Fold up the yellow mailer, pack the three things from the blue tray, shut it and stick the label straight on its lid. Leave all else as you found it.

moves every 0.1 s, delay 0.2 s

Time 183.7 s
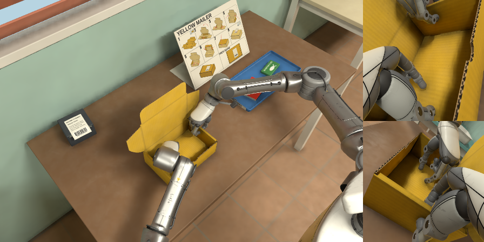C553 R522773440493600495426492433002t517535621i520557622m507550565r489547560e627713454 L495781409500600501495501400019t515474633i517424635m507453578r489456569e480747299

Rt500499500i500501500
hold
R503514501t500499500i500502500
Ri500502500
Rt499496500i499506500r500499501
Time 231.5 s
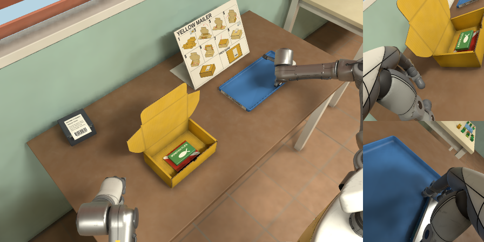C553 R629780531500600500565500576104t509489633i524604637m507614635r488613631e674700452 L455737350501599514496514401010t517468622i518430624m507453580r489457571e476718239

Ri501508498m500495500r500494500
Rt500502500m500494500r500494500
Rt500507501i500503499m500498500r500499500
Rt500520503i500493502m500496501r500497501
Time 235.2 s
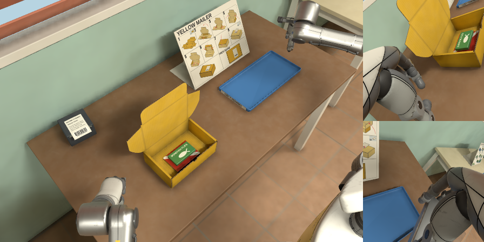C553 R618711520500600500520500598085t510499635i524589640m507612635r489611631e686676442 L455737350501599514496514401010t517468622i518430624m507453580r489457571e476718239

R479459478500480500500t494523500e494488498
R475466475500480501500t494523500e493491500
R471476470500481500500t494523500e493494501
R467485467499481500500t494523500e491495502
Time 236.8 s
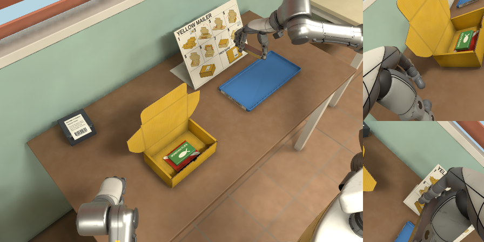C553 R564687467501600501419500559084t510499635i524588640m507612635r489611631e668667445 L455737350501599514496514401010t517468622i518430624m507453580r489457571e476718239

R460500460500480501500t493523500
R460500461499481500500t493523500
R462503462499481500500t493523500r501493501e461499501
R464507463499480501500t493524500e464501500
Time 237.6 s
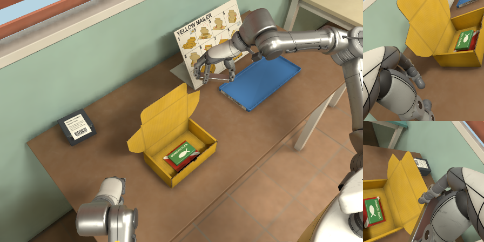C553 R529691433501600501400501501084t510499634i524588640m507612635r489611631e637667447 L455737350501599514496514401010t517468622i518430624m507453580r489457571e476718239

R483546482499480500500t493523500
R485550484500481500500t493524500e479529506
R485552485500481500500t493524500e478530504
R486551484499480501500t493524500e477532503
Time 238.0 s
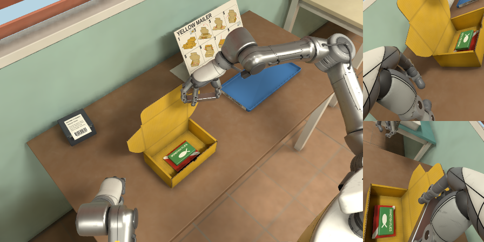C553 R521706425500600501403501475085t510499634i524588640m507612635r489611631e629675449 L455737350501599514496514401010t517468622i518430624m507453580r489457571e476718239

R486551484499480501500t493524500
R486550485500481501500t492524500
R487551487500483500500t492524500
R489550488500485500500t492524500
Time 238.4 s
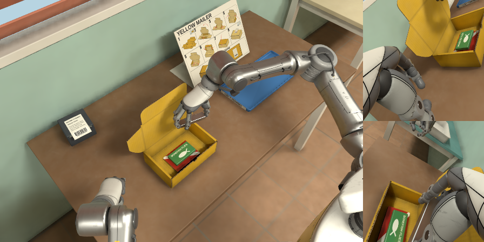C553 R513731418500600500416500446085t510499634i524588640m507612635r489611631e617692450 L455737350501599514496514401010t517468622i518430624m507453580r489457571e476718239

R494548492500490500500t492524500e484529496
R499544496t492524500e493524498 Le499502503
R501526499500499501500t492524500e497516500
R502508500t492524500e498506500
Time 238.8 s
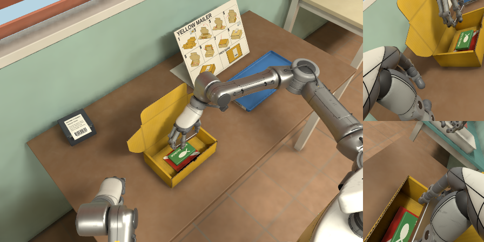C553 R509752414501600500428501431085t510499634i524588640m507612635r489611631e611704449 L455737350501599514496514401010t517468622i518430624m507453580r489457571e476719239

Rt492524500
R501499500t492524500
Rt492524500
Rt492523500
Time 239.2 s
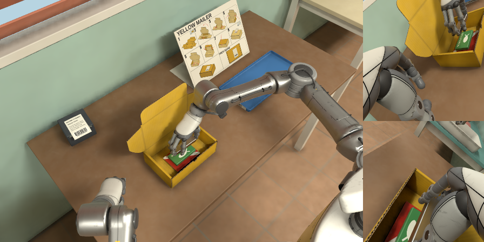C553 R509757414500600500428500431085t510499634i524588640m507612635r489611631e611705449 L455737350501599514496514401010t517468622i518430624m507453580r489457571e477718239

R502499501t492523500
Rt492523500
R502499501t492524500
Rt492524500
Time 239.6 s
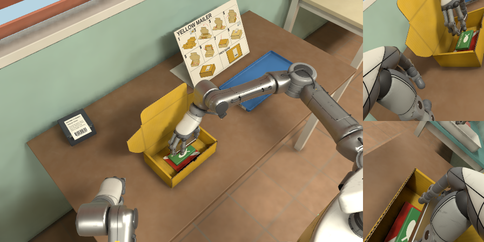C553 R509757414500600500428500431085t510499634i524588640m507612635r489611631e611705449 L455737350501599514496514401010t517468622i518430624m507453580r489457571e476718239

Rt492524500
Rt492523500r501492501
R502507500t492523500
R502522499t492524500
R502531499t492524500
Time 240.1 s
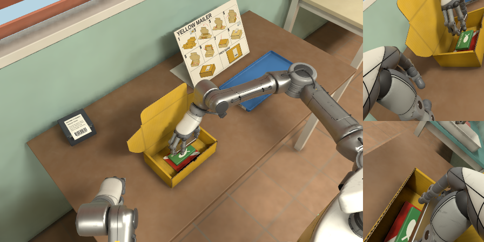C553 R509758414500600500428500431085t510499634i524588640m507612635r489610631e612706450 L455737350501599514496514401010t517468622i518430624m507453580r489457571e476718239

R502529500t492524500
R502521500t492524500
R502515499t492524500
R501509499t492524500
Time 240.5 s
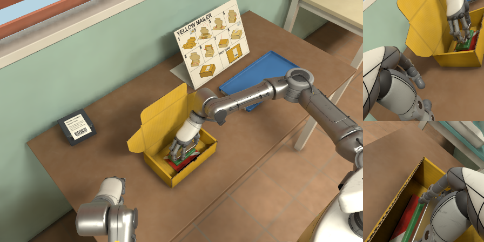C553 R509770414500600500428500431085t510499634i524588640m508612635r490610631e612713449 L455737350501599514496514401010t517468622i518430624m507453580r489457571e476718239

R501503500t492524500
Rt492524500
R502499500t492524500
Rt492524500
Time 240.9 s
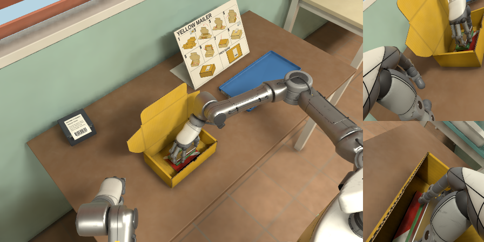C553 R509772414500600500428500431085t510499634i524588640m508612635r490610631e612715449 L455737350501599514496514401010t517468622i518430624m507453580r489457571e476718239

Rt495512501i500503500m500492501r500496501
Rt500499500i500501500m500499500r500500501
Rm500501500r500501500
Ri500501500
Rt500500501m500501500r500501500
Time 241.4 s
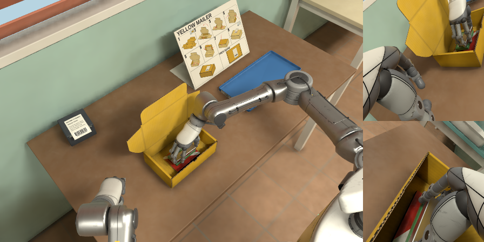C553 R509773414500600500428500431088t510496634i524589640m508612635r489611632e612715449 L455737350501599514496514401010t517468622i518430624m507453580r489457571e476718239

Rt500499500i500504499m500501499r500501500
Rt499494499i500511498m500505497r500505498
Rt499492497i501518496m499505497r500504498
Ri501518496m499503498
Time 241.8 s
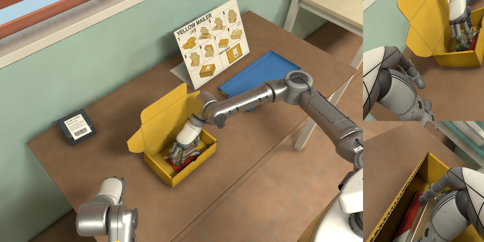C553 R509772414500600500428500431092t509495634i523590639m508615634r489613631e612715449 L455737350501599514496514401010t517468622i518430624m507453580r489457571e476718239

Ri501518495m499500500
R501493500t500498499i501513496m500498501r499500500e496495499
R501481500i501511496e498488500
R501466500e497480500
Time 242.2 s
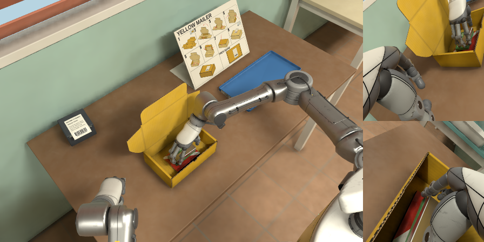C553 R509772414500600500428500431104t509488632i524607636m507617633r489616630e612714449 L455737350501599514496514401010t517468622i518430624m507453580r489457571e476718239

R502454500m500499501
R502458499
R501477499
hold
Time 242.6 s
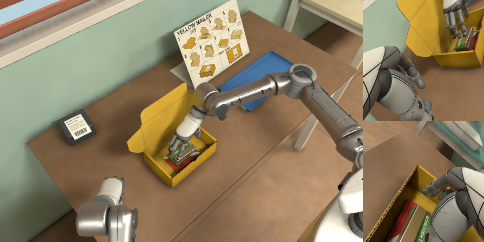C553 R509757414500600500428500431104t508487631i525610636m507616634r488616630e612707450 L455737350501599514496514401010t517468622i518430624m507453580r489457571e476718239

hold
hold
R506479503500501500500
R512461507500503501500
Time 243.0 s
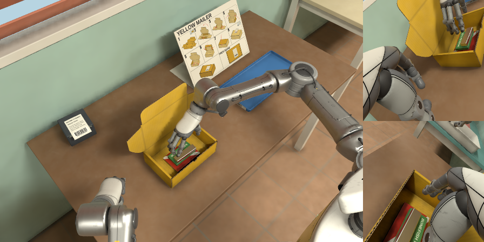C553 R509755414500600500428500431104t508487631i525610636m507616634r488616630e612704450 L455737350501599514496514401010t517468622i518430624m507453580r489457571e476718239

R525464517500508502500
R538481526499513502500e545486512
R545491532499516502500
R546493532499516502500
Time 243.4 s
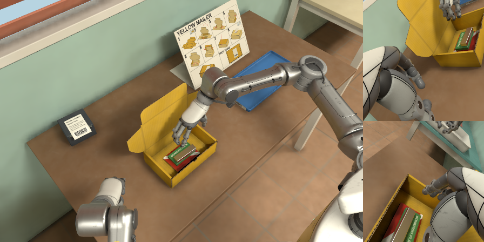C553 R516743419498600501422499437104t508487631i525610635m507616634r488616630e618699452 L455737350501599514496514401010t517468622i518430624m507453580r489457571e476718239

R545495531499515502500
R545495531499515502500
R545495531500516502500
R545494531500516502500e553489493
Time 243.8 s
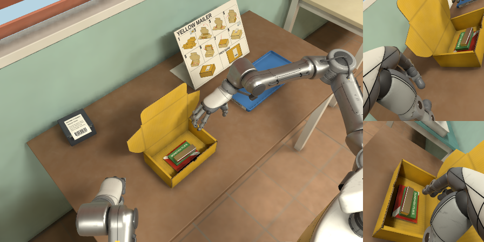C553 R534740432494600500410495456104t508487631i525610635m507615634r488616630e643695455 L455737350501599514496514401010t517468622i518430624m507453580r489457571e476718239

R544494531499515502500
R541495529499514501500
R527497519500509500500
hold
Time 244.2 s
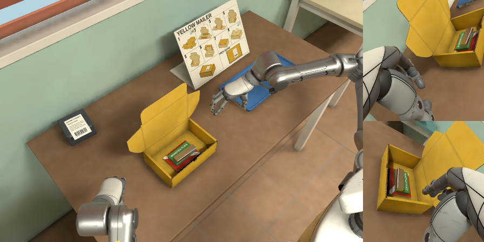C553 R553738445491600501403491478104t508487631i525610635m507615634r488616630e667691453 L455737350501599514496514401010t517468622i518430624m507453580r489457571e476718239

R501500500
R500500499500500500500
hold
hold
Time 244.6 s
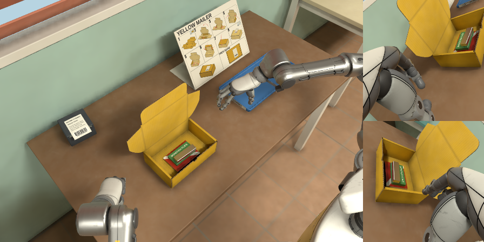C553 R557738449491600501402491483104t508487631i525610635m507615634r488616630e674690450 L455737350501599514496514401010t517468622i518430624m507453580r489457571e476718239

hold
hold
R500500499
hold
R500499499
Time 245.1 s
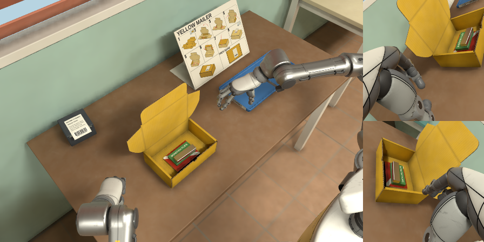C553 R557738449491600501402491483104t508487631i525610635m507615634r488616630e674690450 L455737350501599514496514401010t517468622i518430624m507453580r489457571e476718239

hold
hold
Ri500505498
B496502499
B485506496
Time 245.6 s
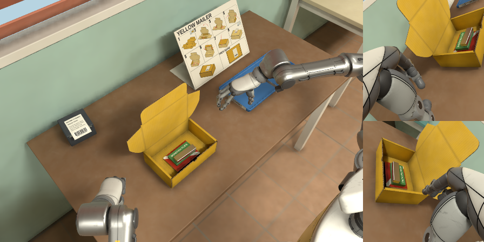C553 R557738448491600501402491483104t508487631i525610635m507615634r488616630e674690451 L455737350501599514496514401010t517468622i518430624m507453580r489457571e476718239

B470512493
B458517491
B455519491
B459517491
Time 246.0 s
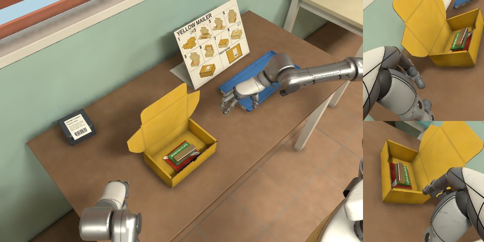C553 R564738439491600501402491485104t508487631i524611635m507615634r488616630e682690439 L461737342501599513494513401010t517468622i518430624m507453580r489457571e480718230

B471512494
B486506497
hold
hold
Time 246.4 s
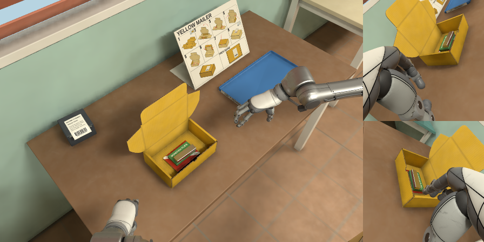C553 R572737426491600502401491487104t508487631i524611635m507615634r488616630e688690425 L467737331501599514492514401010t517468622i518430624m507453580r489457571e484719221

hold
hold
hold
hold
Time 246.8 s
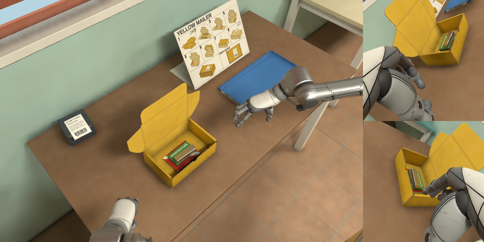C553 R572738427491600502401491487104t508487631i524611635m507615634r488616630e689690425 L467737333501599514492514401010t517468622i518430624m507453580r489457571e484718221

hold
hold
hold
hold
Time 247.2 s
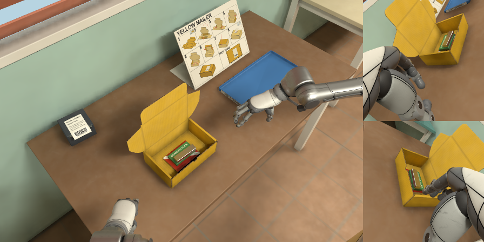C553 R571738427491600502401491487104t508487631i524611635m507615634r488616630e689690425 L467737333501599514492514401010t517468622i518430624m507453580r489457571e484718221

Rm500499500
Ri498504498m499484500r500491501
Rt500501501i495503499m498450485r499465497
Rt500502502i493502499m499437460r500434473
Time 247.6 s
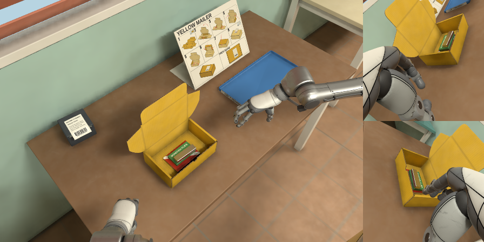C553 R572738427491600502401491487104t508487631i524611635m507612634r488615630e689690425 L467737332501599514492514401010t517468622i518430624m507453580r489457571e484718221

Ri494502499m501454452r500439447
Rm501480466r504465450
Rr502491471
Rm501498493r500499492
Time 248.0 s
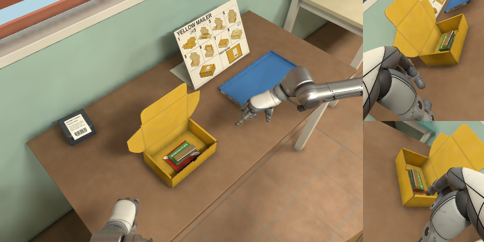C553 R572738427491600502401491487075t509489633i517612634m506549588r489544583e689690425 L467737332501599514492514401010t517468622i518430624m507453580r489457571e484718221

Rr500500494
R498499502498503501500t501506501i500497501 L504496507501498500500
R494499507493509503500t502510501i500493501 L509491521503494499500
R491499512490513505500t502512501i500490501m500500499 L513487532504491498500
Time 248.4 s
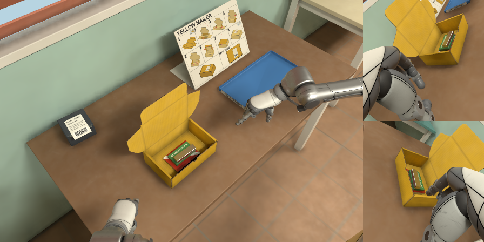C553 R571738427491600501401491489073t509491633i516612634m507547581r489543572e689690425 L467737333501599514493514401010t517468622i518430624m507453580r489457571e483718221

R490499514489514506500t502511500i500490500 L514485535505490498500
R490498513489514506500t502510498i500490500 L515485535505489498500
R490498511489514506500t502510494i500490497 L515485534505489498500
R490498511489514506500t503510491i500489493 L514486534505490498500
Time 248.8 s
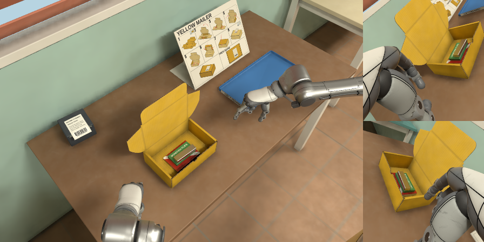C553 R567738432484598489402484507054t511504634i516600635m507547580r489543571e688692426 L471732346502598519506519402010t517468622i518430624m507453580r489457571e481720229

R490499511489514506500t503510490i500490490 L514486534505490498500
R490499512489514506500t502510494i500490491 L515486535505489498500
R490499512489515505500t502510497i501490495 L515486535505490499500
R490499511489515505500i501490498 L515486534505490499500
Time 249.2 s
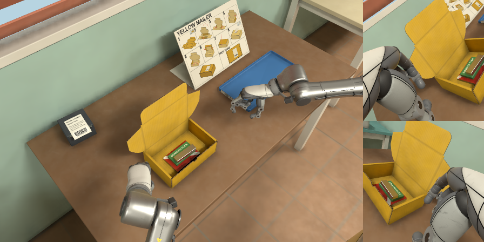C553 R561737437471593476408479532031t514519623i517584626m507547580r489543571e687695427 L478726363502596526524525406010t517468622i518430624m507453580r489457571e478723246

R490499510489514506500i501490500 L514485534506490498500
R490499511489514506500t500502500i500495500 L514486534505489498500
R490499511489514506500t500503500i500495500 L514487534505489498500
R490499511489515506500t501504500 L514486534505490499500
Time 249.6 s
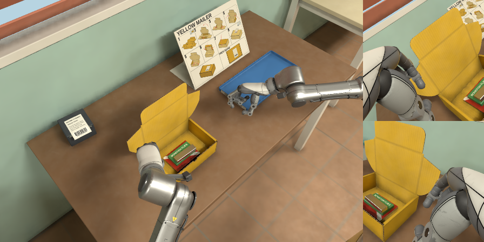C553 R556737442459586469418480554018t516525622i518573624m507547580r489543571e686699427 L483720378500594533538530413010t517468622i518430624m507453580r489457571e479724263

R489499510489515506500t501504500e492512503 L514486534505490499500
R489499510489515506500t500501500e492514503 L514485534505490498500
R489499511490514506500t500505499i501494498m500500499r500500499e490519503 L514486534505490498500e506500524
R488500511489514505500t500501500i500499500m499500500r500500501 L512486535505490499500e513495541
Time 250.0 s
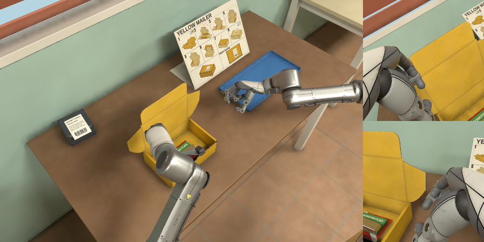C553 R551736447445576465433485573013t516529622i518570624m507547580r489543571e684704428 L489714393498592539551534421010t517468622i518430624m507453580r489457571e482724281

R486500512489515505500t500503499i500497499r500501500 L508485535504491499500
R483501514489515506500t500500501i500502501m500500501r500500501 L503486536503494500500
R480501516489514506500 L498486535503496501500
R476503518491513505500 L494487534503497501500
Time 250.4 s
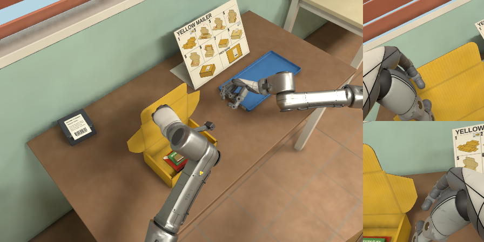C553 R545736453433566466451494587009t517532622i518568623m506547580r489544571e679713430 L492708409495590543561537430010t517468622i518430624m507453580r489457571e487721297

R470506522493510504500 L489488533503498501500
R466508525496506502500 L483491533
R464508526498503501500e455506502 L479495532502500501500
R473506519 L482498523
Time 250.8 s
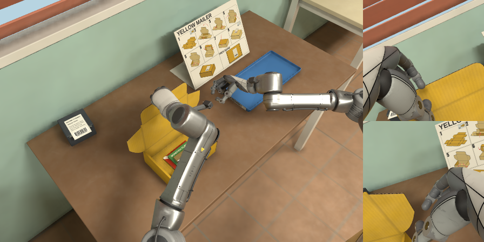C553 R533739463425558469463502593010t516532623i518569624m507547580r489543572e666721431 L488704424493589545563539433010t517468622i518430624m507453580r489457571e493715309

R487502508 L490499509
R497499500
L500498497
hold
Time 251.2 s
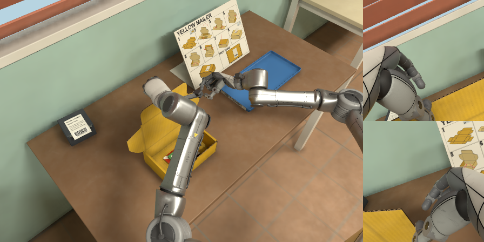C553 R525741468424558469464503593010t516532623i518569624m507547580r489543572e658721431 L483704431493588546562540433010t517468622i518430624m507453580r489457571e496713312

hold
hold
L499499498
R500498498 L499499498
